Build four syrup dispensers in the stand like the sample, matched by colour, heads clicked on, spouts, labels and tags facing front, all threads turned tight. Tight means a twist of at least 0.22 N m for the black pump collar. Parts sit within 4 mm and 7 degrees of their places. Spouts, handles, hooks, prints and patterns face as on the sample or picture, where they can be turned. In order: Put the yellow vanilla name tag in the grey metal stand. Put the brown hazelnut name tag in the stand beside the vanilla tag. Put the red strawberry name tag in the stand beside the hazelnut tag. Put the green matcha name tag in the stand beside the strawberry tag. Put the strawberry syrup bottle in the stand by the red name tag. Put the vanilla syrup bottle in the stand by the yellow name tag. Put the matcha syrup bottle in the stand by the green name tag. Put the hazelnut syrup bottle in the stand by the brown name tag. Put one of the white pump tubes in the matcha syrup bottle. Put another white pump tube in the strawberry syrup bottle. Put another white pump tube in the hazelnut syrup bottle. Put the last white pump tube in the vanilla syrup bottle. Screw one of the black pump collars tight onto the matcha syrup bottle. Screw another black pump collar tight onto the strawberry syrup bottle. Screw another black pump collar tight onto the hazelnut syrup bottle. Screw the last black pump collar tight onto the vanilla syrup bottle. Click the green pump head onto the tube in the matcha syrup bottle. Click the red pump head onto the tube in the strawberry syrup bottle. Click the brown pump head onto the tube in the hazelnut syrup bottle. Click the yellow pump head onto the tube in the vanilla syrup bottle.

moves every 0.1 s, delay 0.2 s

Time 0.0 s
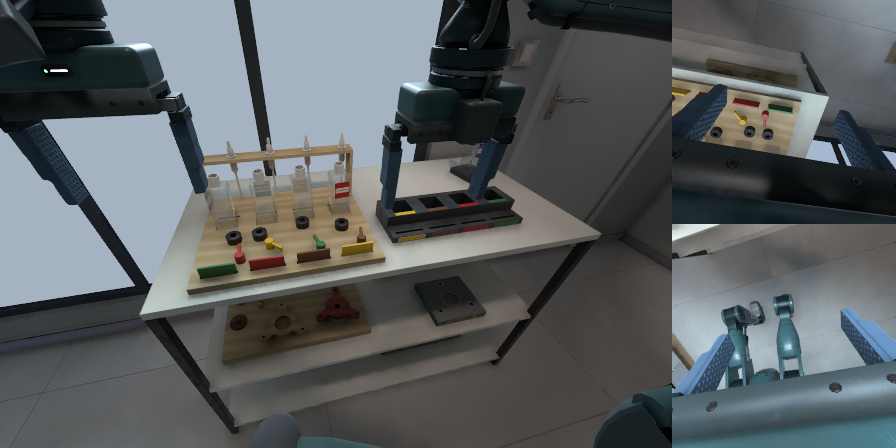C537 R530540323499600500598501519110e600498296 L449533313500600500402500482110e394491263 E489537

hold
R500497500 L500497500
R500490500e500491500 L500490500e500491500
R500482500e500482500 L500482500e500482500
R500476500e500478500 L500477500e500478500
R500476500e499478500 L500476500e501478500
R500477500e499479500 L500477500e501479500
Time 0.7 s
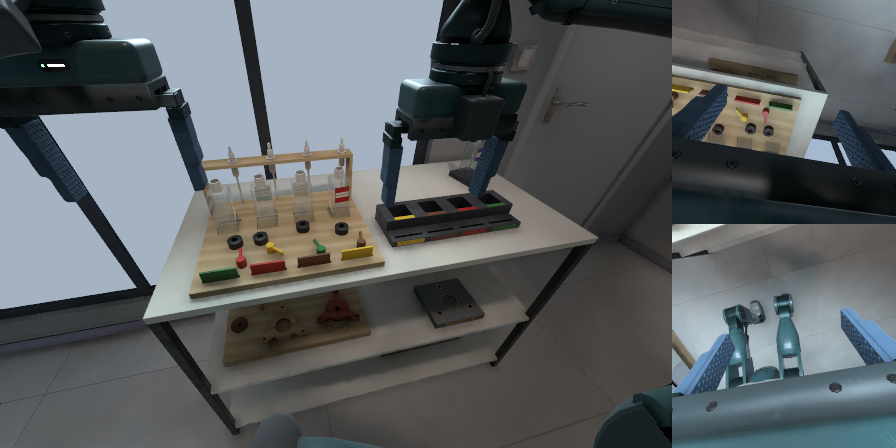C537 R530539323499600500598501519110e600498296 L449532313500600500402500482110e394491263 E489537

R500480500e500480500 L500480500e500480500
R500486500e501481500 L500486500e499482500
R500494500e501488501 L500494500e498488500
hold
hold
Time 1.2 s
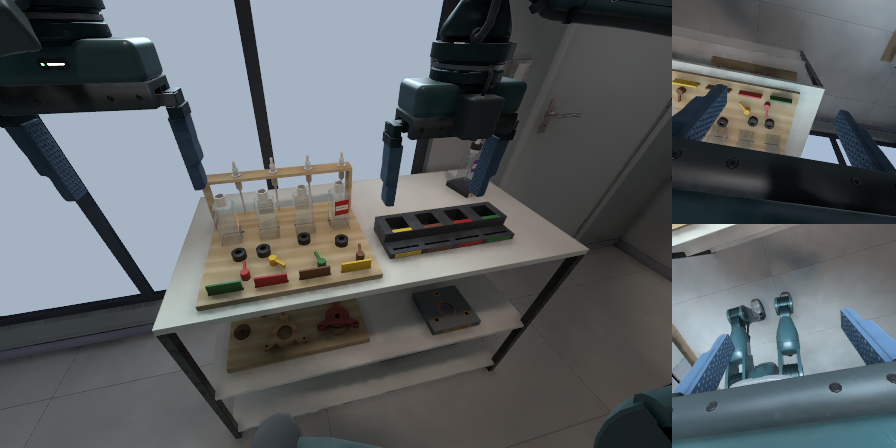C537 R530540323499600500598501519110e600498296 L449533313500600500402500482110e394491263 E489537

hold
hold
hold
B501498499
B504495497
B507491495
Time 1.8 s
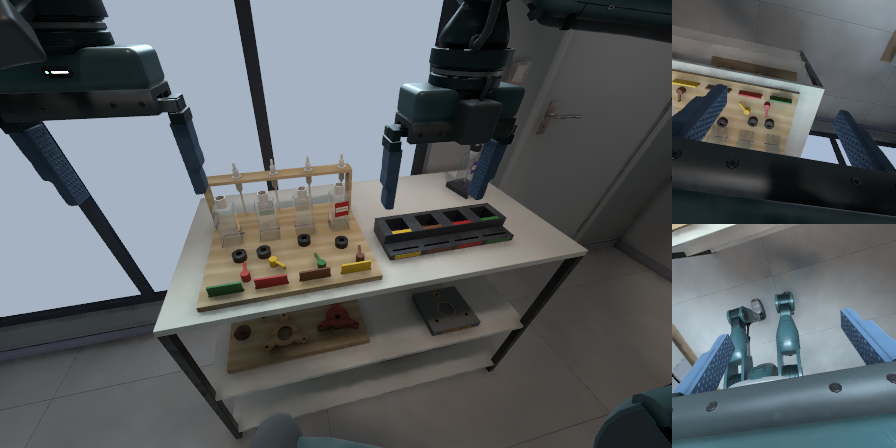C537 R530540323499600500598501519110e600498296 L449533313500600500402500482110e394491262 E489537

B510487492
B512484490
B515481488
B517478487
B519475485
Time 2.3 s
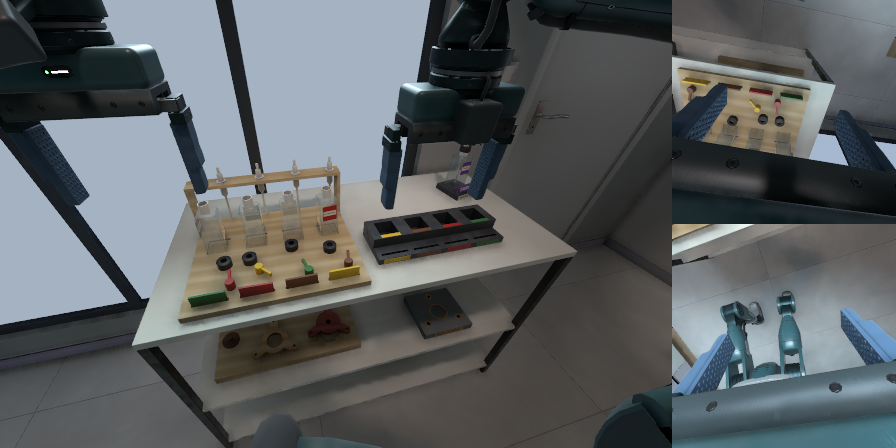C537 R530540323499600500598501519110e599498296 L449533313500600500402500482110e393491261 E489537

B521472483
B523469481
B524467480
B525466480
B527464479
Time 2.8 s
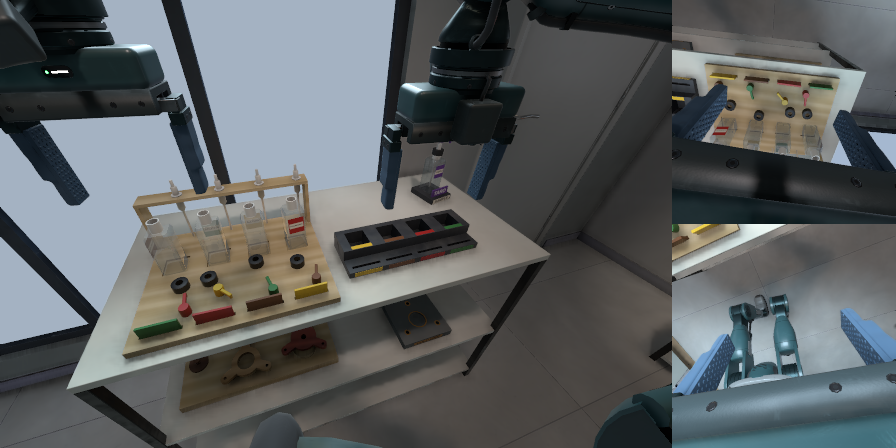C537 R530540323499600500598501519110e600498296 L449533313500600500402500482110e394491263 E489537

B528463477
B528462477
B528462477
B528461477
B528461477
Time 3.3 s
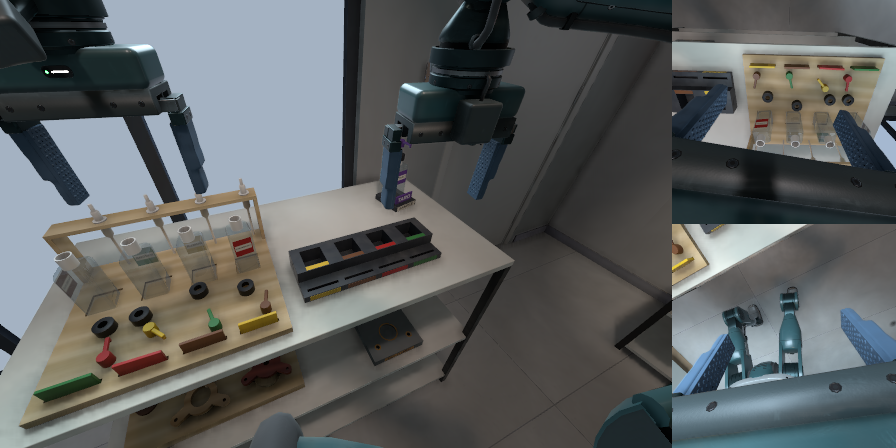C537 R530540323499600500598501519110e600498296 L449533313500600500402500482110e394491263 E489537

B528462477
B528463477
B527465478
B525466480
B524468481
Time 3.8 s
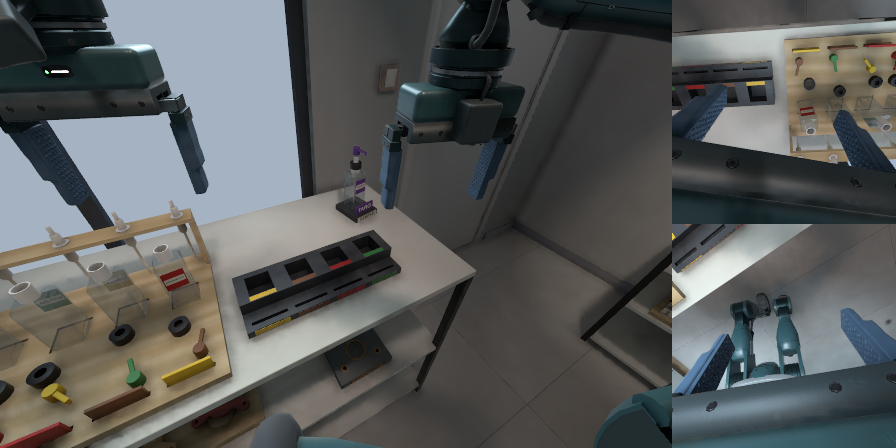C538 R530540323499600500598501519110e600498296 L449533313500600500402500482110e394491263 E489537

B522470482
B521472483
B519475485
B517478487
B514482488
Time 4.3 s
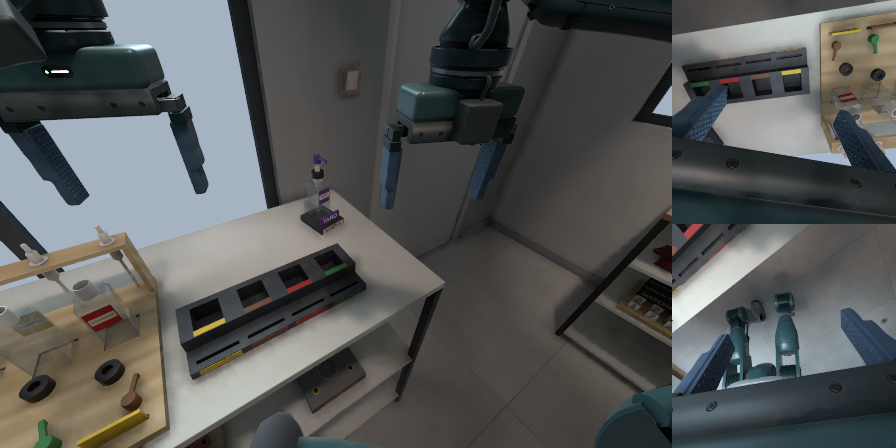C538 R530540323499600500598501519110e598498295 L449533313500600500402500482110e393491261 E489537

B511485490
B509488493
B506492495
B504495497
hold
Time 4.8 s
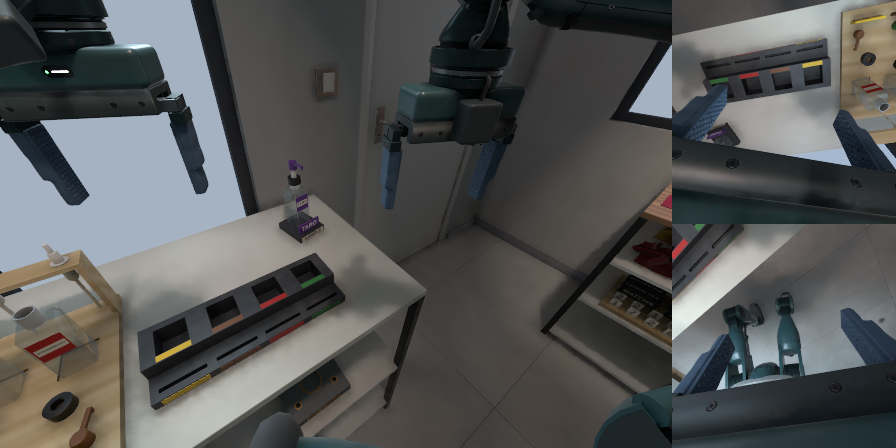C538 R530540323499600500598501519110e600498296 L449533313500600500402500482110e394491262 E489537

hold
hold
hold
hold
hold
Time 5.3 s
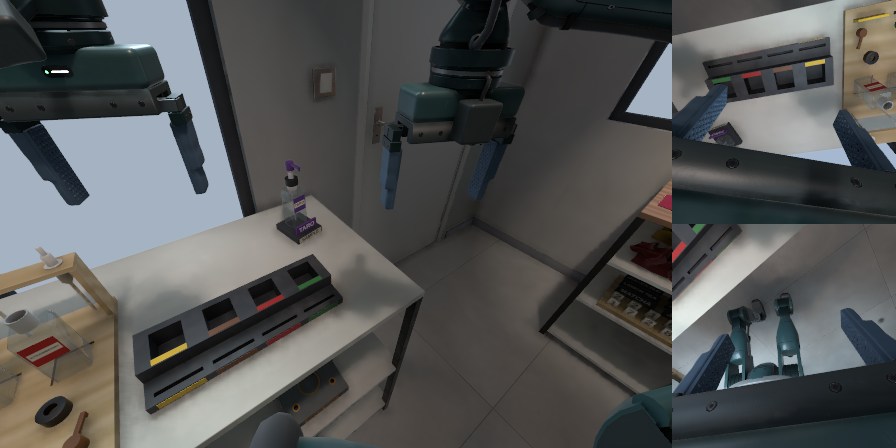C537 R530540323499600500598501519110e600498296 L449533313500600500402500482110e394491263 E489537

E513501
E539503
E573505
E604507
E623508
E628508
E618507
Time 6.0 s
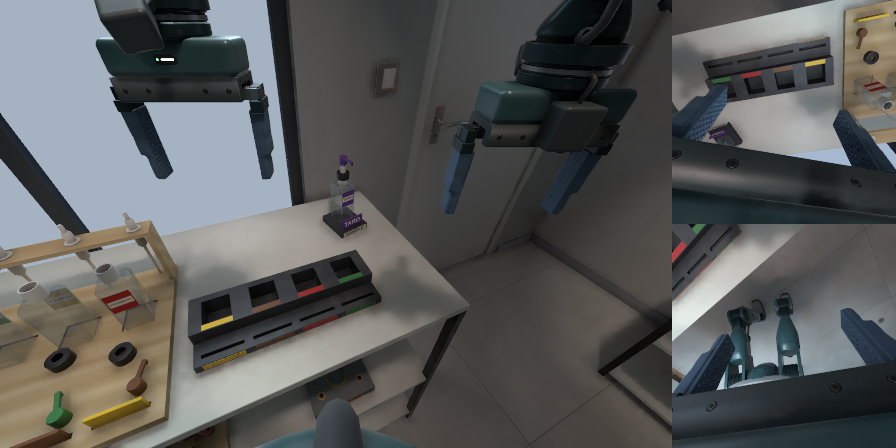C539 R559540309499600500599501486110e616498261 L478532326500600500401500515110e410490295 E508538

E593506
E558504
hold
hold
hold
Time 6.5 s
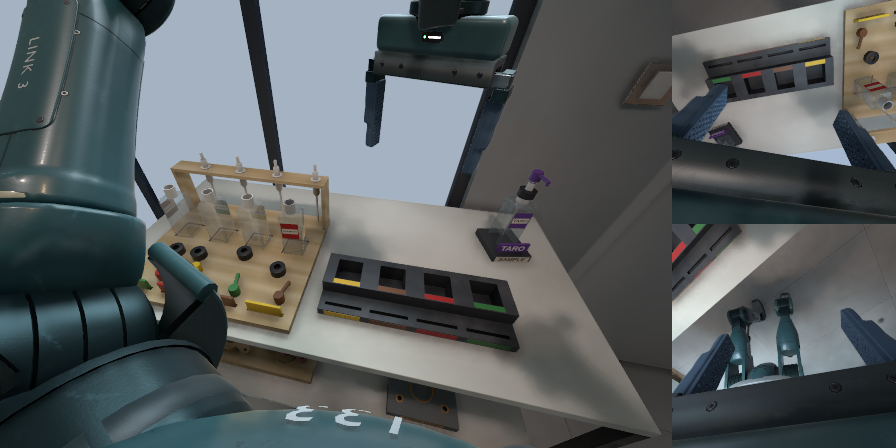C541 R590539269500600501579501438110e615497199 L529532324500600500422500562110e455490333 E538540

hold
hold
hold
R504501495500501500500 L492509501500493500500
R508502490500503500500 L483519503500485500500
R514503483500506500500 L478524504500471500500
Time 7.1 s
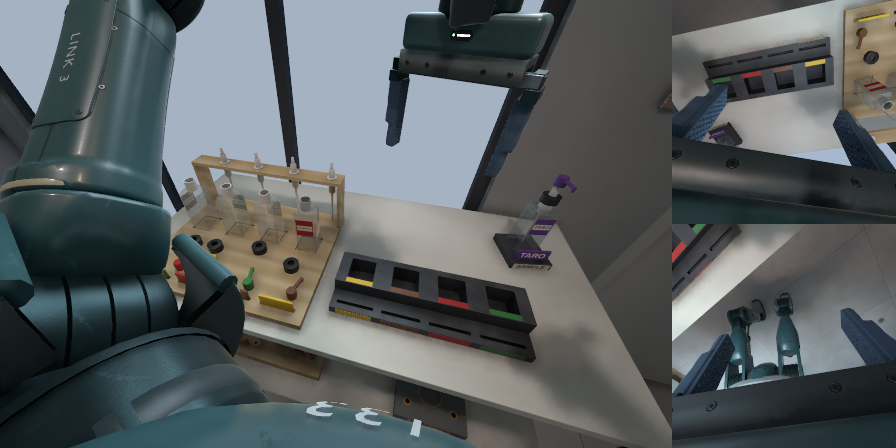C541 R591539267500600501577501436110e615497196 L529533324500600500421500561110e455490334 E539540

R520504476500508500500 L478524503500458500500e475503499
R525505469500509500500 L479523503500452500500e476501496
R527506466500510500500 L479523503500450500500e477502496
R528506466500511500500 L479523503500449500500e479504496
R528505466499511500500 L479523503500449500460e480507498
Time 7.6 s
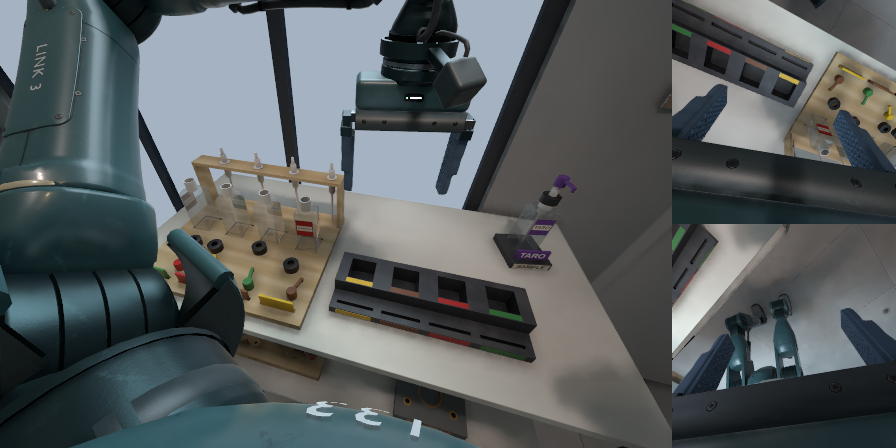C541 R603542253499600501566501425110e617506181 L518546326500600500401501489110e442493334 E539540

R526505469499510500500 L479523503500450500460e480514502
R522505474500508500500 L479523504500450500460e480520505
R516504481500506500500 L479523504500450501460e481521505
R510502487499504499500 L479523504500449501460e480524505
R505500494499502499500 L479523504500449500460e479524502
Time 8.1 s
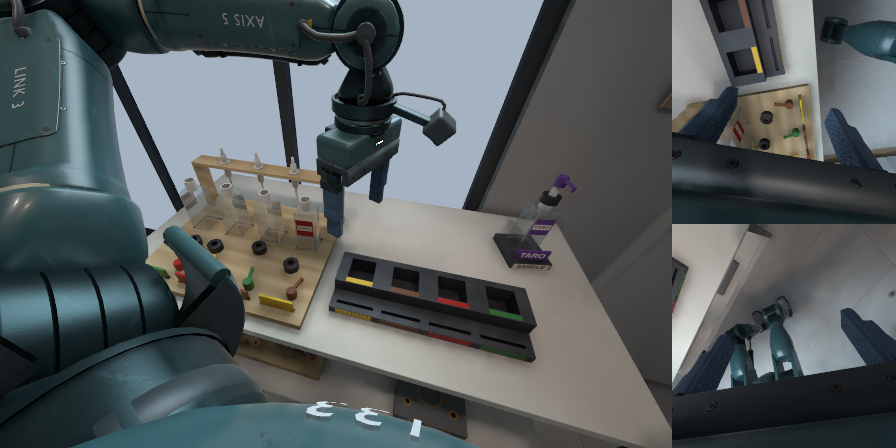C541 R616544237499600502552502415110e616517167 L506559328500600500452500412081e431501335 E539540

R501500499 L479523504500450500460e479526501
L479523503500450500463e479528500
R500500500 L479523503500449500500e479530498
L479523503500449500500
L479523504500450500500
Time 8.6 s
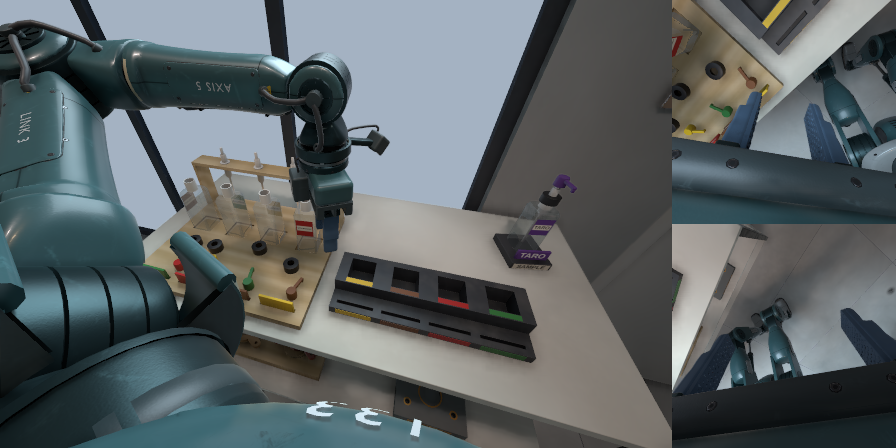C541 R617544236500600501551501414110e615518166 L494572329500600499544499410036e419516335 E539540

L480523504500450501500
L480523503500449501500
L480523503501450500500
L479524503501450500500
L479524503500450500500
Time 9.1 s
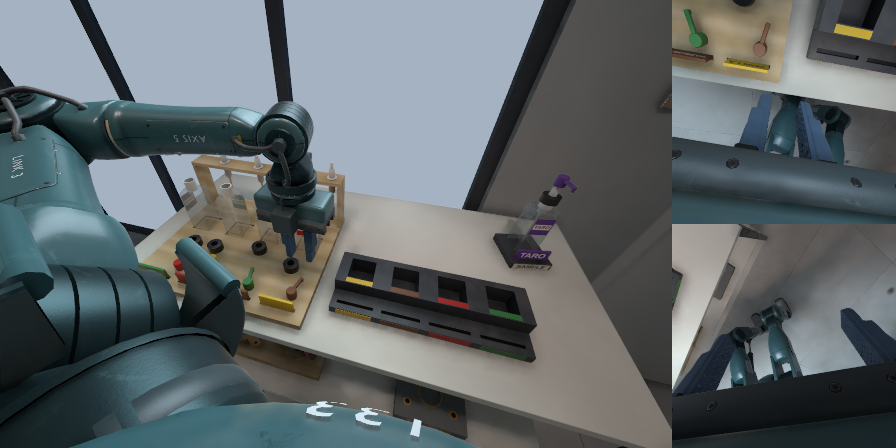C541 R617544236500600501551501414110e615518166 L483585331501600500599499485026e407531329 E539540

L480524503500450500500
L481524503500449500500
L482525503500449501500
L481527503500451501500e487507483
L482529503500456500500e488503483
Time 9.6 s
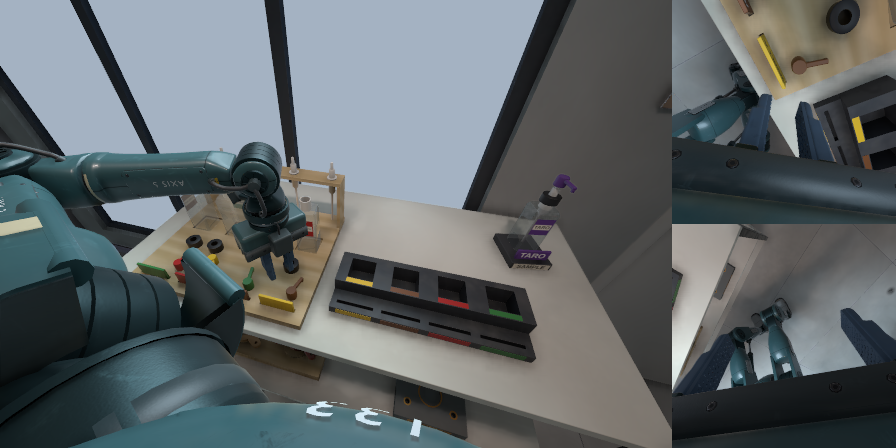C541 R617544236500600501551501414110e615518166 L472599333500600500569500573026e398542319 E539540

L486529502500470500500e492500489
L492525501500486500500e498497497
L497514501501495500500e500497500
hold
L500500500500500500500
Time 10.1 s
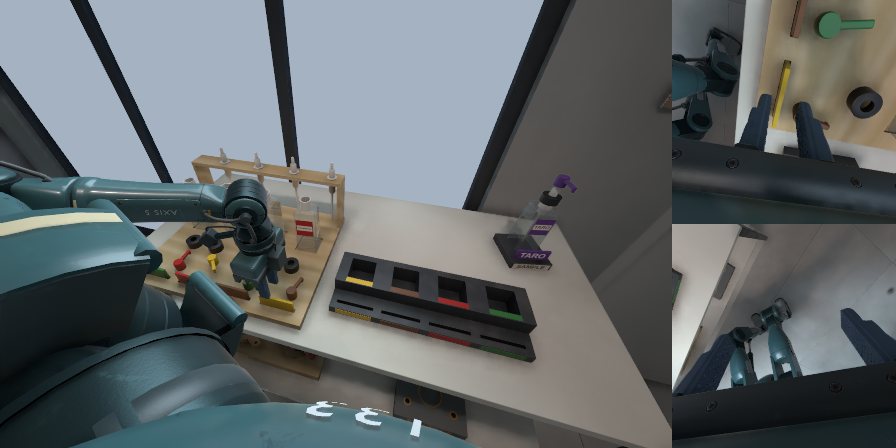C541 R617544236500600501551501414110e615518166 L466612334500600500528500596026e395542314 E539540

hold
L500502500
L500512498499501500500
L500522497
L500523498499501500500
L500519499
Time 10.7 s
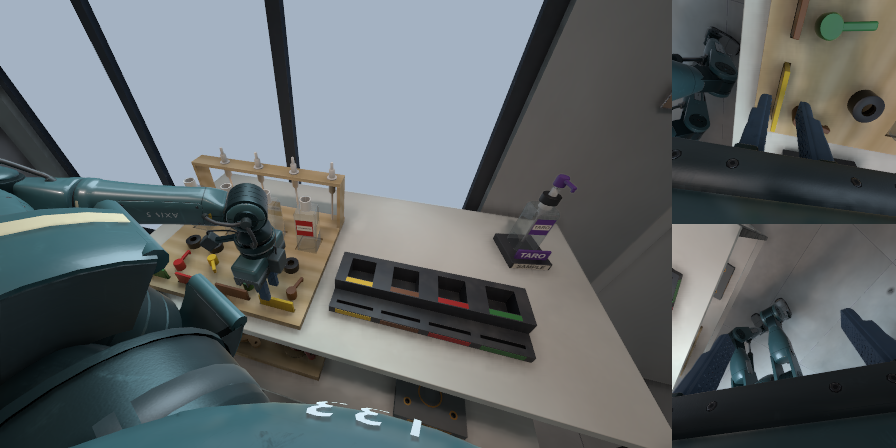C541 R617544236500600501551501414110e615518166 L466616334500600499528501596026e396541316 E539540

L500511500
hold
hold
L500500500500500500474
hold
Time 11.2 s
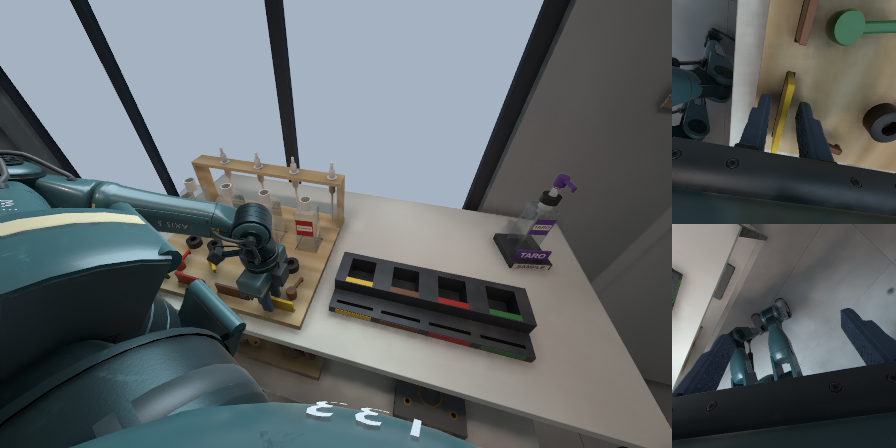C541 R617544236500600501551501414110e615518166 L466622333500600499529501596026e397540318 E539540

hold
hold
hold
hold
hold
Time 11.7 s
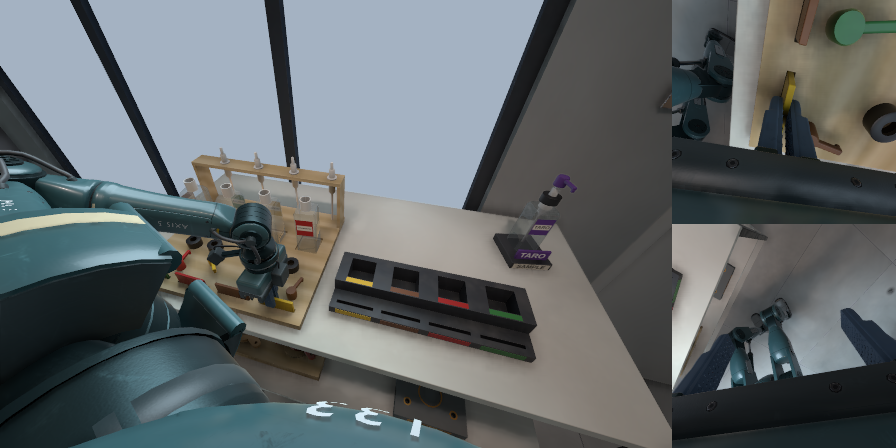C541 R617544236500600501551501414110e615518166 L466622333500600499529501596005e397540318 E539540

hold
L500489500
L501479500500501500500
L505476499500509500500
L511479500500520500500
L517484500500531500500
L521489500500540500500
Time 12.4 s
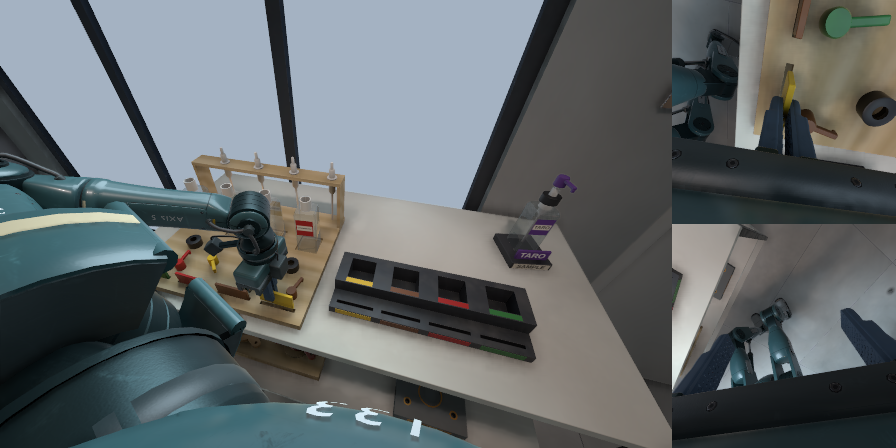C541 R617544236500600501551501414110e616518166 L467614333500600499538501592005e397540318 E539540

L523493500500546500500
L524495500500548500500
L525496500500548499500
L526496499500548499500
L526497499500548500500
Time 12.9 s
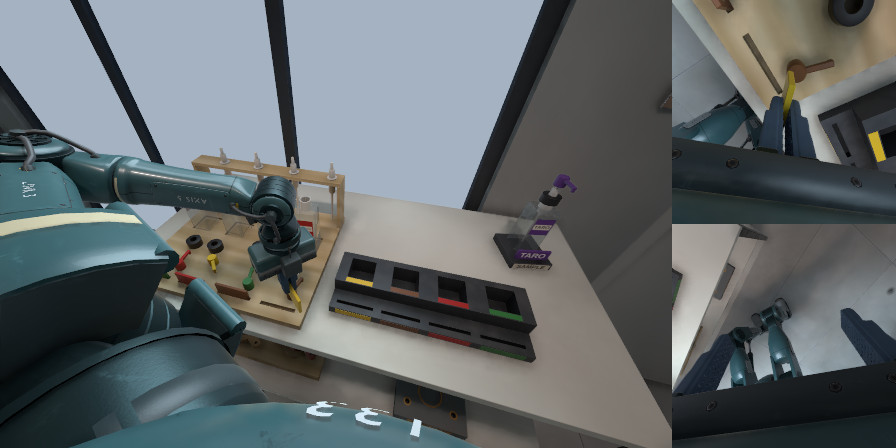C541 R617544236500600501551501414110e615518166 L479609333499600499593501536005e408537330 E539540

L525498500500548500500e528493519
L526498500500549499500e527491517
L526499500500549499500
L525500499499548500500
L525500499499548500500
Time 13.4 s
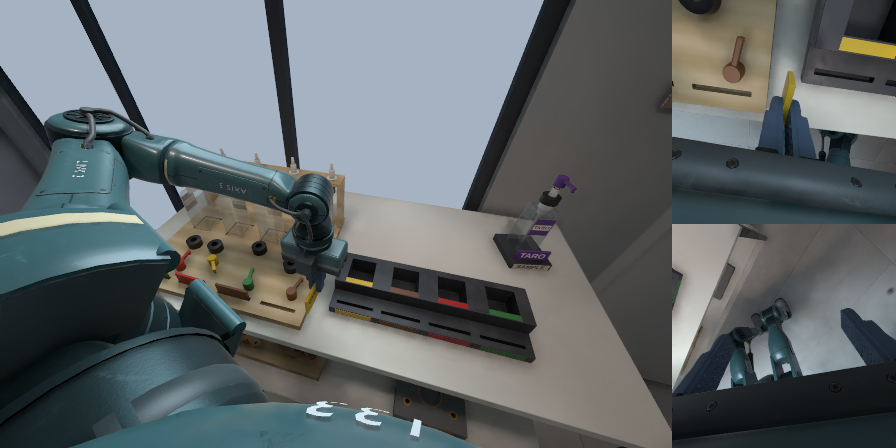C541 R617545236500600501551501414110e615518166 L494608333500600500585500447005e423534340 E539540

L525501499500549499500e528493511
L525503500500548499500
L524505500500546499500
L522508500500541500500
L515513500500529500500
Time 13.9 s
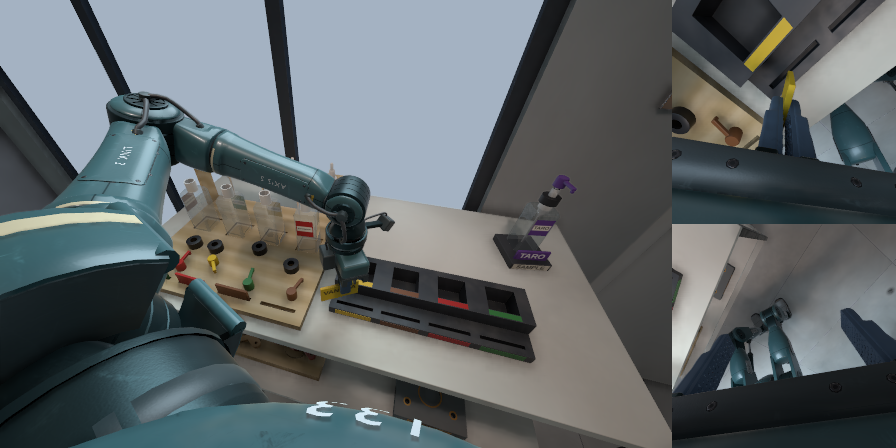C541 R617545236500600501551501414110e615518166 L509610332500600500501500400005e438532346 E539540

L509516500500516500500
L504511500500507500500
hold
hold
hold
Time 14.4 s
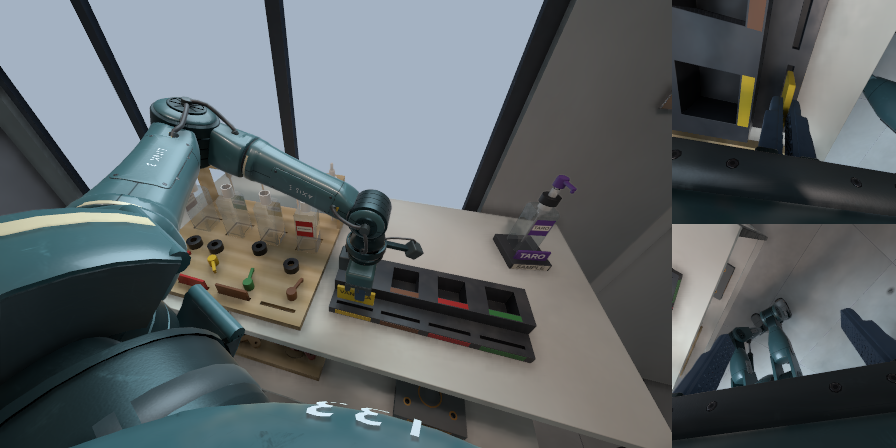C541 R617545236500600501551501414110e615518166 L514615332500600500472500404005e445534348 E539540

hold
L499506500
L499511499
L499512499
L499510500500500499500
L500510500
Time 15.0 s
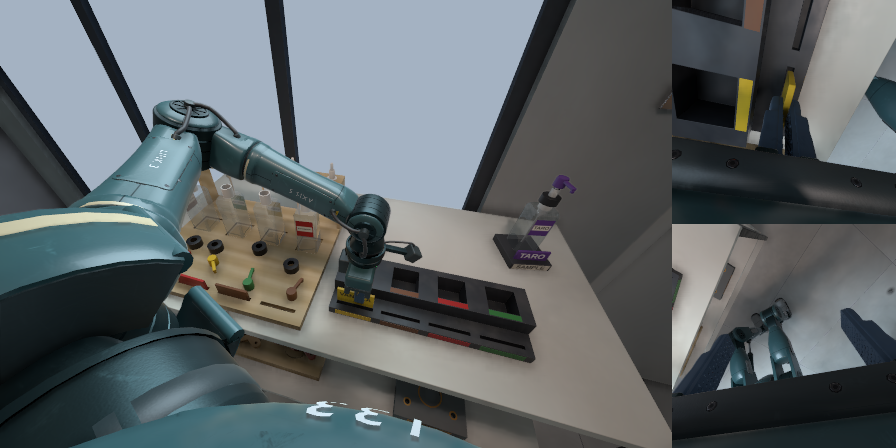C541 R617545236500600501551501414110e615518166 L513618332500600500472500404005e445536348 E539540

L500510500
L500506500
hold
hold
L500501500500500500513
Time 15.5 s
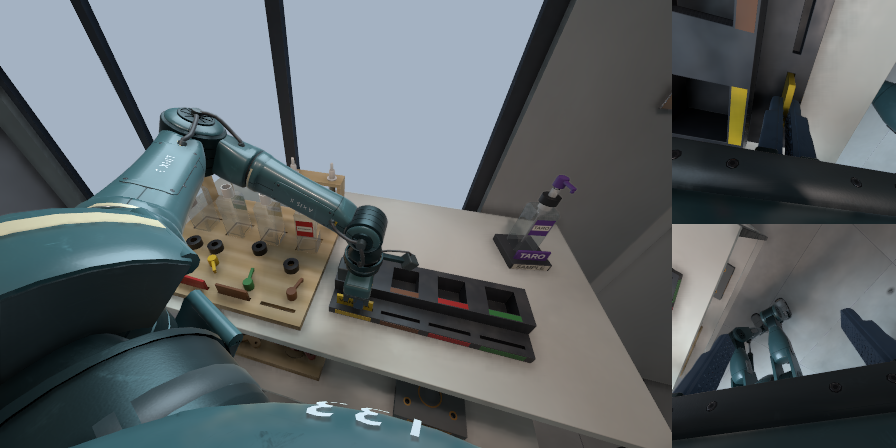C541 R617545236500600501551501414110e615518166 L513622332501600500472500404005e446537348 E539540

hold
hold
hold
hold
hold
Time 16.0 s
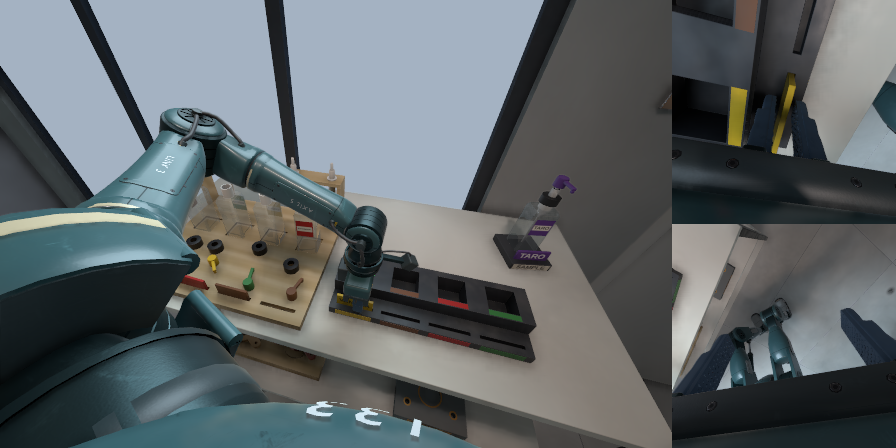C541 R617545236500600501551501414110e615518166 L513623332501600500472500404018e446537348 E539540

Re500501500 L500488500e499491500
L498476500500499500500
L490474501500492500500
L480479503499482500500
L470485504499469500500
L464490504500458501500
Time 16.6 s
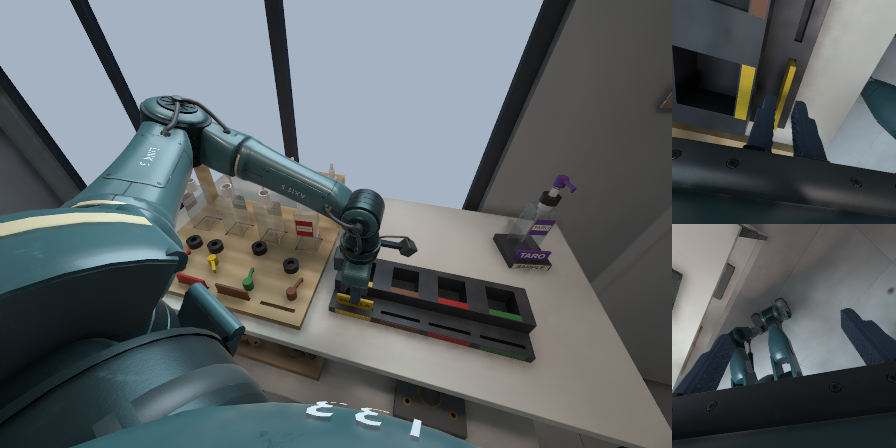C541 R617545236500600501551501414110e615518166 L507612333501600499491499400018e438533346 E539540

L462493504500452501500
L462495505500451500508
L461496505500451500500
L460497504500451501500
L461498505500451501500
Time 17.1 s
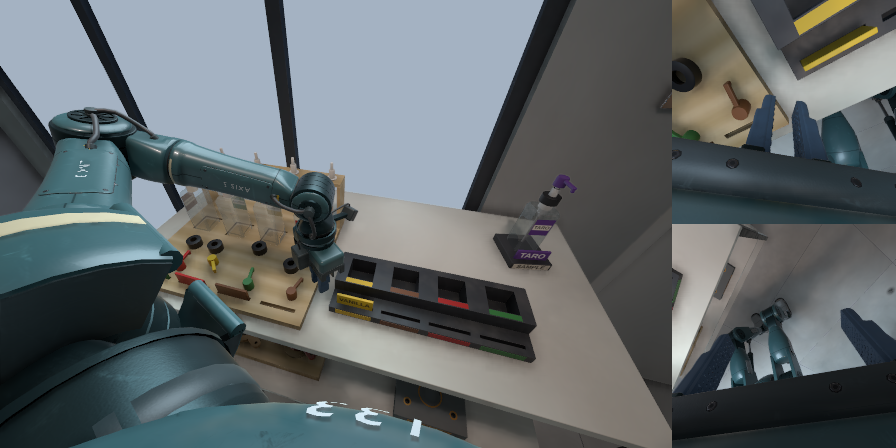C541 R617545236500600501551501414110e615518166 L488608335501600499566499425026e414536335 E539540

L461499505500451501500
L461499505500451500500e468509462
L461499505500451500500e471512461
L461499505500451500500e476513461
L461500505499451501500e478510462
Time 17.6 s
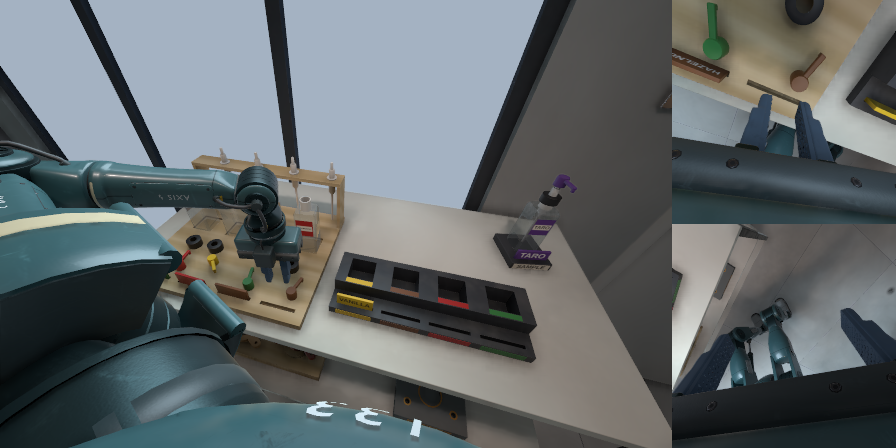C541 R617544236500600501551501414110e616518166 L467607338501600500600499510026e395540315 E539540

L461502504499452501500e482509463
L461503505500452501500e486511464
L461505505500453501500e489510466
L464509505500458500500
L474514503500473500500
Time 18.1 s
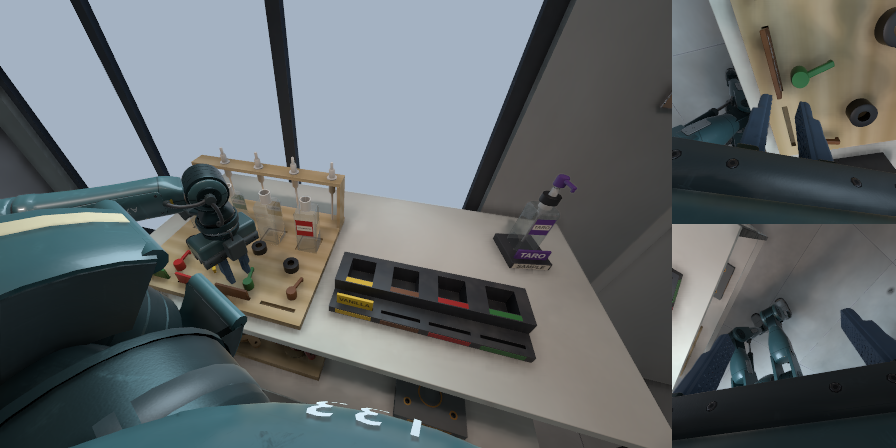C541 R617544236500600501551501414110e615518166 L445608341501600500552500585026e386547294 E539540

L485517502500488501500
L494512501
hold
L500500500500500500500
hold
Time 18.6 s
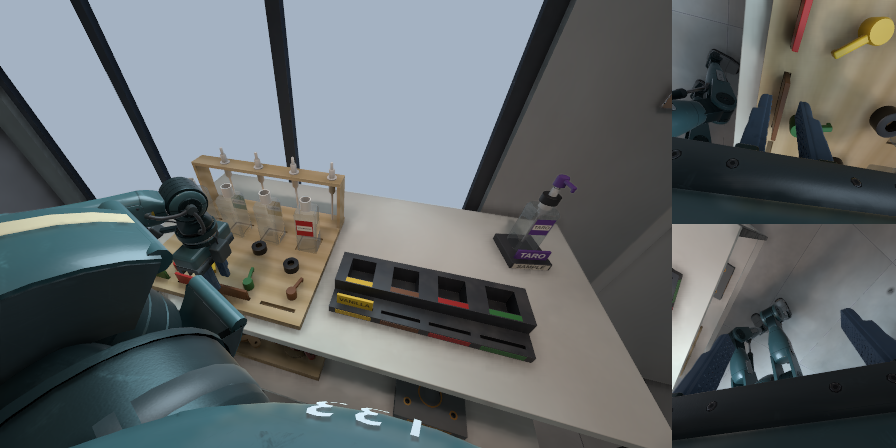C541 R617544236500600501551501414110e615518166 L437614342500600500528500596026e384547289 E539540

L500501500
L500509499
L500517499499500500500e502502505
L500518500e502502506
L500514501e502502505
L500508500e502500504
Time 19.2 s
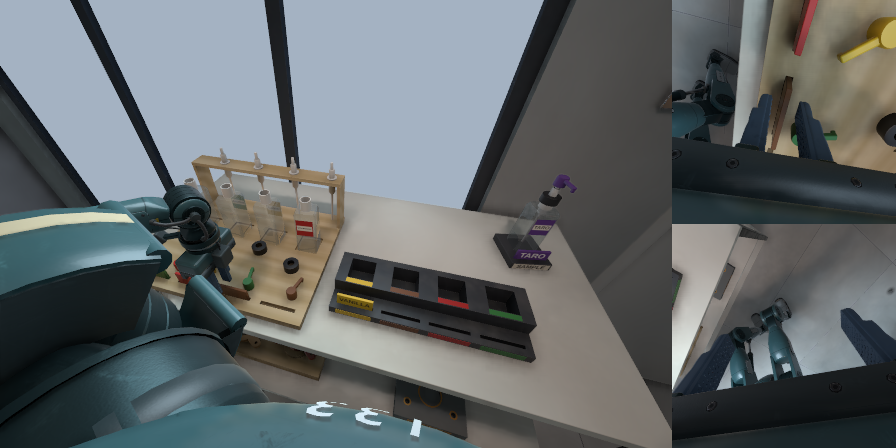C541 R617544236500600501551501414110e615518166 L437620342500600499528501596026e385547291 E539540

Le501499502
hold
L500500500500500500474
hold
L500500500
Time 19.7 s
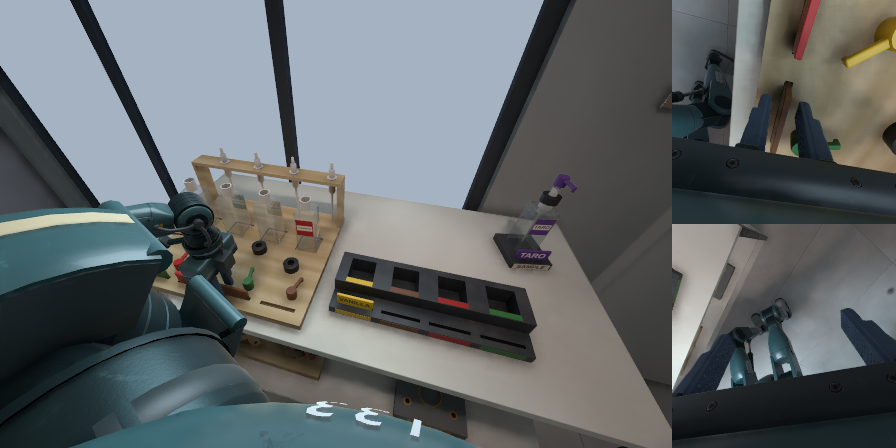C541 R617544236500600501551501414110e615518166 L437622342500600499528501596016e385547292 E539540

hold
hold
hold
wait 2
L500489500
L502478500500501500500
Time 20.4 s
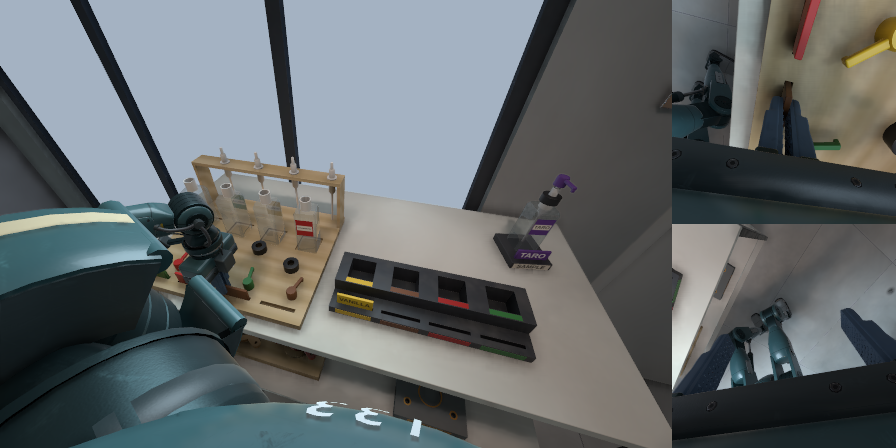C541 R617544236500600501551501414110e615518166 L437622342500600499528501596005e385547292 E539540

L510475497500505500500
L521476496500510500500e503501510
L534480495500523501500e507497525
L544484494500536500500e513492538
L550488492499543500500e517491545
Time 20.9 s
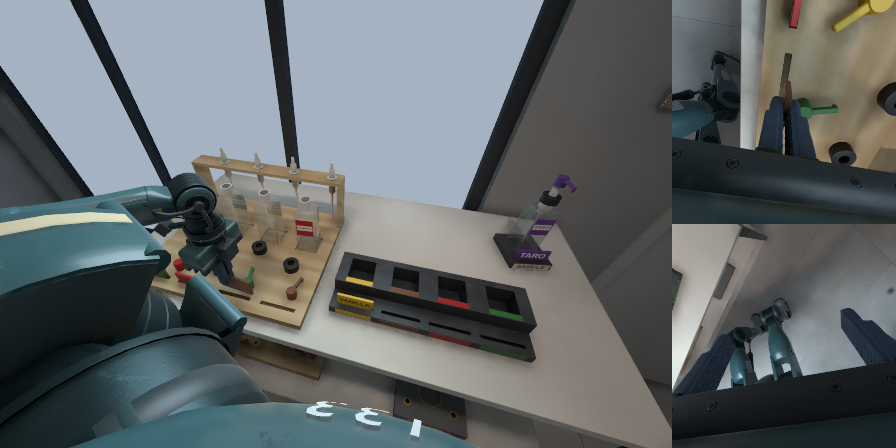C541 R617544236500600501551501414110e616518166 L446610340500600499546501589005e386546296 E539540

L551490491499545500500
L551492492500546499500
L551493492500545499500
L552493492500545499500
L552494491500545499500
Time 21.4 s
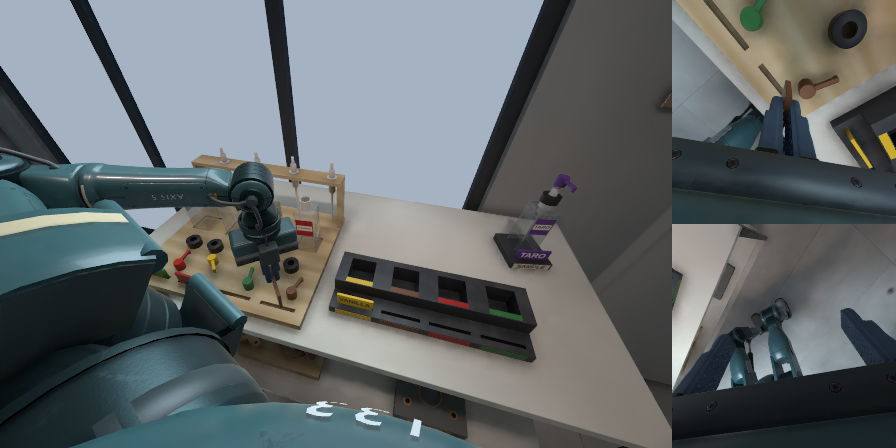C541 R617544236500600501551501414110e616518166 L477604335499600500599501515005e401538323 E539540

L551494491500545499500e551482538
L551494492499545499500e554480533
L552493492499546499500
L552494492500546499500
L551496492500545499500
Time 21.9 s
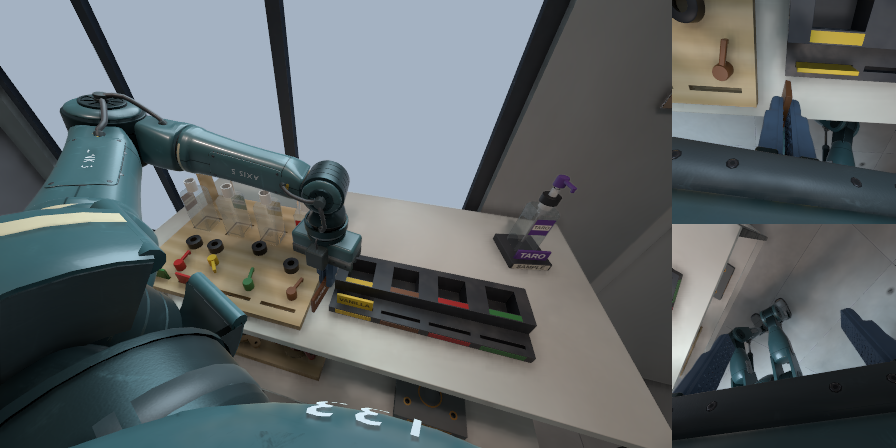C541 R617545236500600501551501414110e615518166 L502602331499600500580500441005e430529343 E539540

L551499491500545499500
L551504491500546499500e557497506
L550510492499545500500
L543521494500541500500
L533531495500535499500
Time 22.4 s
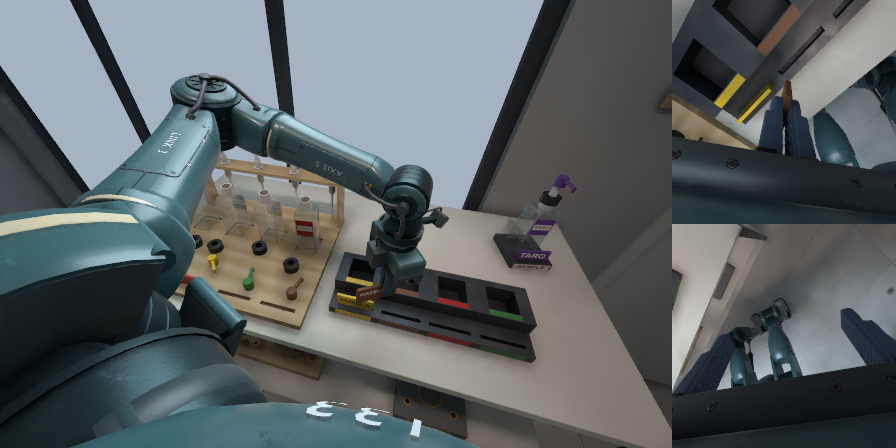C541 R617544236500600501551501414110e615518166 L530602326499600500507500400005e462527349 E539540

L519532497500522499500
L507525499500509499500
L501514500
L499505500
hold
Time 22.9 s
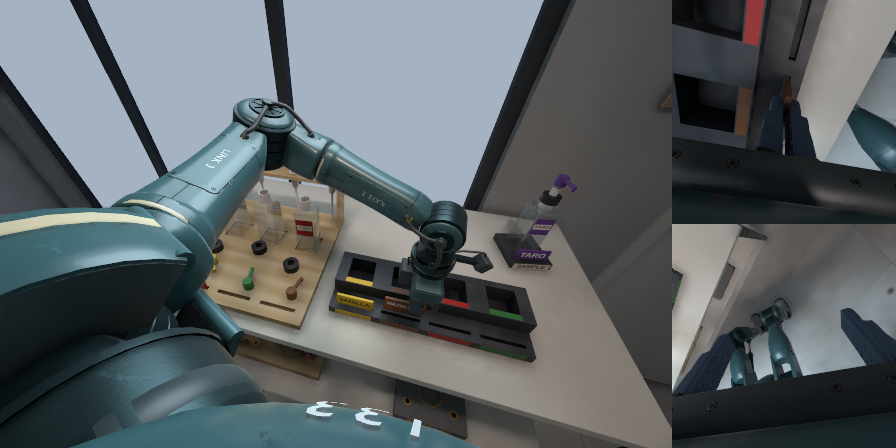C541 R617544236500600501551501414110e616518166 L540616324501600500472500404005e473535348 E539540

hold
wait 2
L500505500
L500511501
L500514500
L500512500
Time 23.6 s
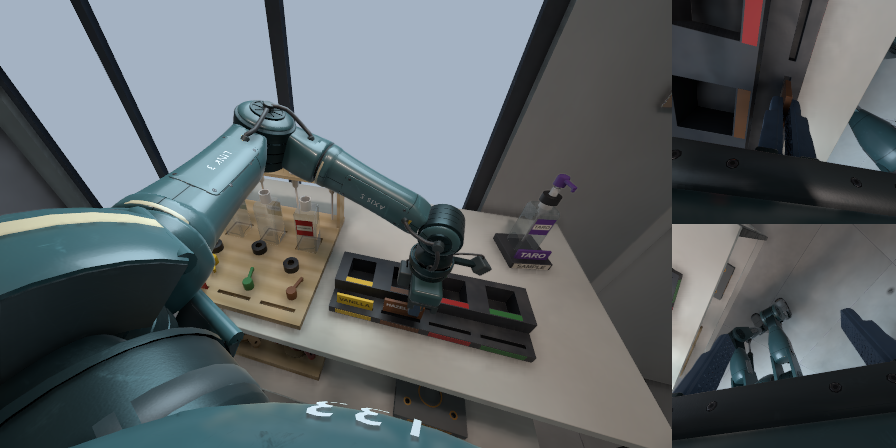C541 R617544236500600501551501414110e615518166 L540618324500600500472500404005e473536348 E539540

L500507500
hold
hold
L500500500500500500513
hold
